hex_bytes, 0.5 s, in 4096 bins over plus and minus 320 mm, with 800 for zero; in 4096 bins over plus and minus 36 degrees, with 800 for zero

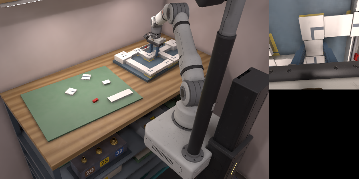R 161 816 1476, 0 100 -1, -71 0 70, 42. Base. Camera 1744, 2 61 79, 100 -4 0

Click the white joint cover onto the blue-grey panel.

800800800800800800740800800800
